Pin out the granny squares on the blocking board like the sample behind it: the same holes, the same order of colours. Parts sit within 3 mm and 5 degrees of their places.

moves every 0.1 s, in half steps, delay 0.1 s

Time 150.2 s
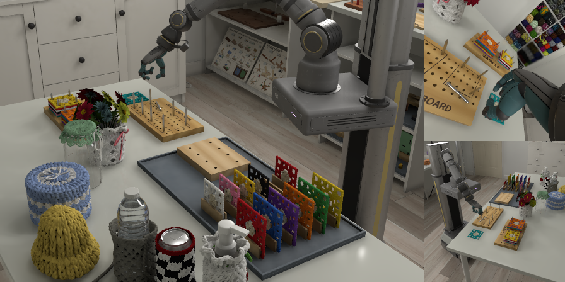C527 R453685720500600501405501469011t514522590i515554591m506537562e543598728

hold
R500502500500500500500t500503499i500497499m499500499
Rt500501500i500499500m499500500
Rt500503499i500498499m500500499
Rt501501501i500502501m500500501
hold
Rt500500501
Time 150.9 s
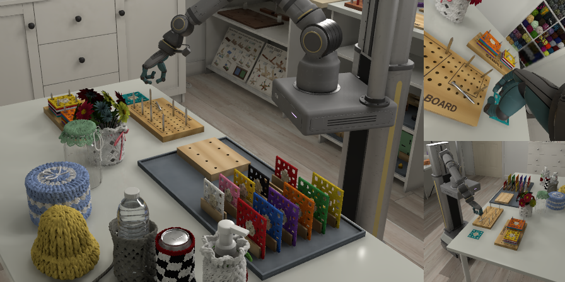C527 R453688720500600500405500469006t515526590i515552591m505537562e543599729

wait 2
R507500483
R514500467
R520498452
R522502448
R521512450
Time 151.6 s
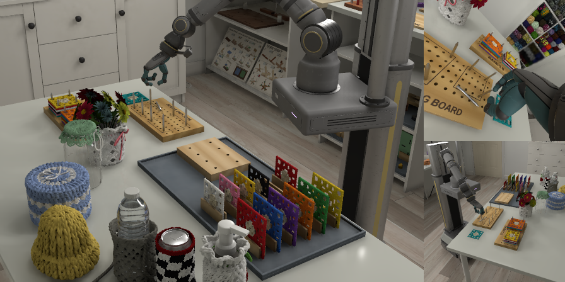C527 R455688716500600500405500469007t515526591i515553592m505537563e544597727

R520526458500498500500
R513542475
R505554487
R501560498
R500560500
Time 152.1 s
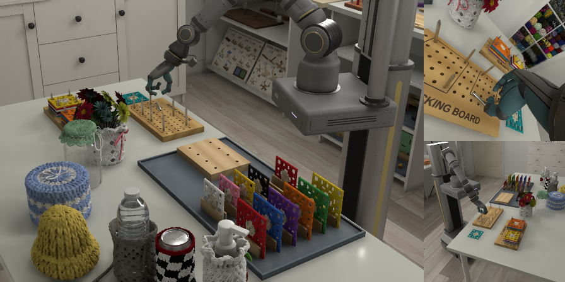C527 R459695708500600500405500468007t515526591i515553592m505537563e541598725

R500552500
R500542500
R500526500
hold
R500504500
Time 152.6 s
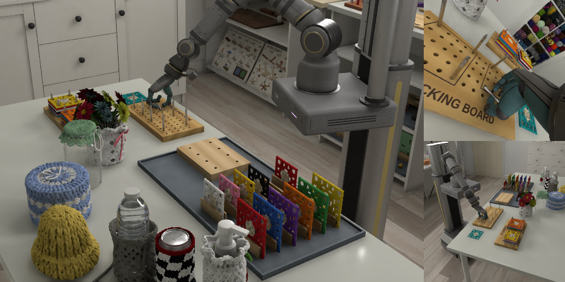C527 R459704708500600500405500468007t515526591i515553592m505537563e538603727

hold
hold
Rt500505500i500495500
hold
hold
Rt500503500i501494500
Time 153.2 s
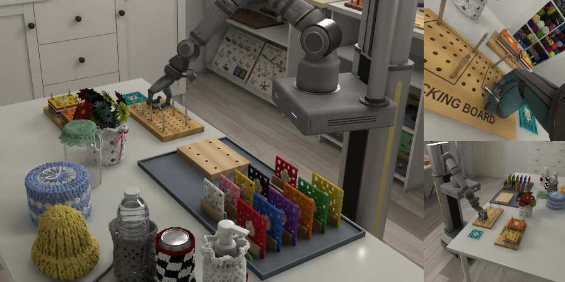C527 R458705708500600500405500468002t515529591i515551592m505537563e538603727

hold
Rt500503499i501494499
Rt500504500i501493499
hold
Rt500504500i501493498
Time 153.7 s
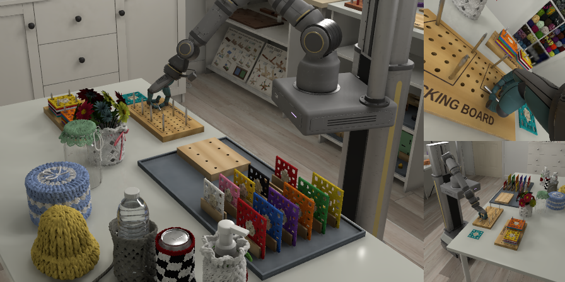C527 R458704708500600500405500468000t515533591i515549593m505537563e538603727

Rt501500498i501496497m500500499
R504502500t501502497i501494496m500500497
R504494500
R502484501t500503498m500500497
R500476500t500503499i500497499m500500497
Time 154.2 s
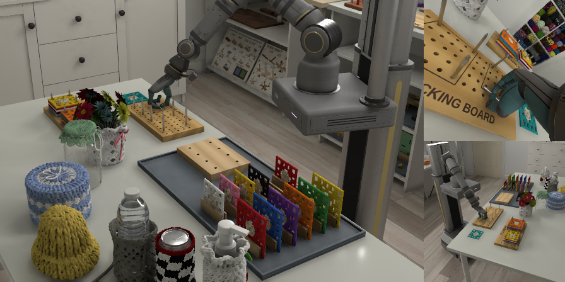C527 R459704708500600500405500468000t515533590i516547592m505537560e538603727

R498478499
Rm500500498
R500494500
hold
hold
hold
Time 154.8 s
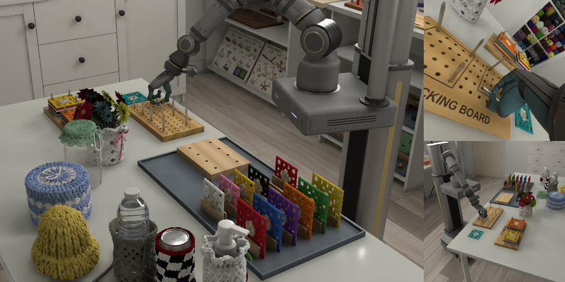C527 R459701708500600500405500468000t515533590i515547592m505537557e540601726

R500476500
R500454500
R500430500
R503424499500502500500
R510440496500514500500
R518462493500528500500
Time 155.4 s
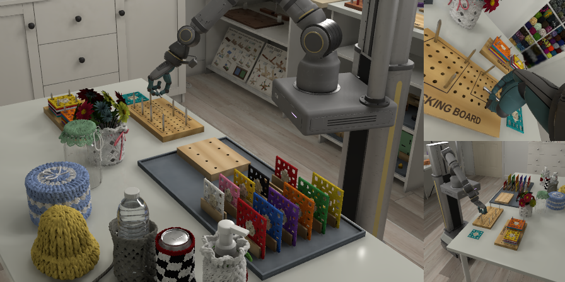C527 R459691708500600500405500468000t515533590i515547592m505537557e544595724

R520482493500538500500
R518492494500544500500
R515496495500546500500
R512496497500546500500
R512496497500546500500
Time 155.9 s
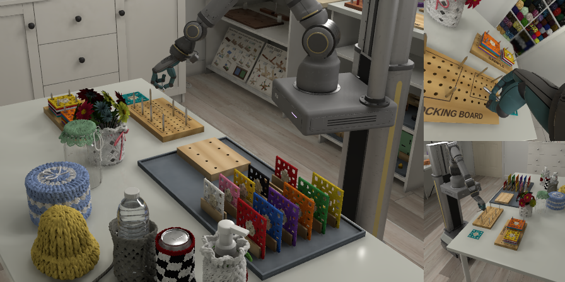C527 R463687706500600500400500494000t515533590i515547592m505537557e547588710

R512498497500546500500
R512498497502546501500
R512498497502546501500
R512498497502546501500
R512498497502546501500t500504498
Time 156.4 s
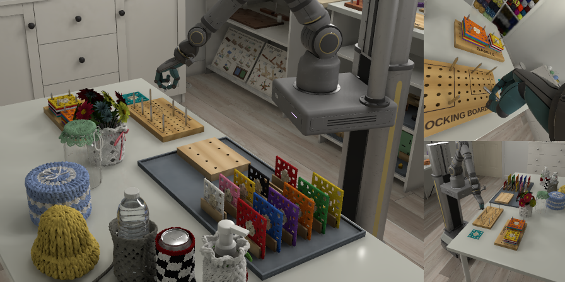C527 R466686706500600499404500527000t515533590i515547592m505537557e548587689

R512498497503546499500
R512498497503546499500i501496498m500500499
R510500496502546501500
R510500496502546501500i501497499
R510502496500546500500t501503498i500498499
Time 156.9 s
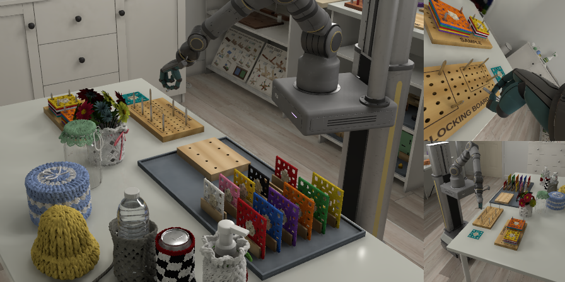C527 R469686705500600500419500558000t514533590i516547592m505537556e551594668

R510506496500546500500m500500501
R510518498500544500500
R507532499502538501500
R504554500500524500500
R502568501500512500500
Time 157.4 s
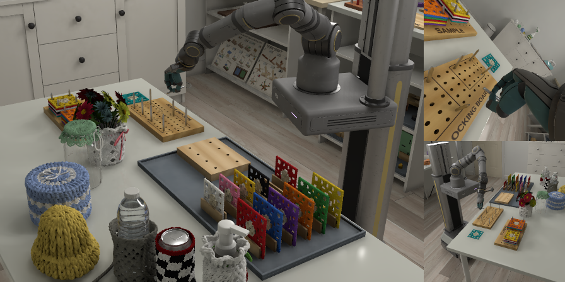C527 R471690704500600500444500583000t515533590i515547593m505537557e551608654

R502568501
R502554501
R502532501
hold
R499504502
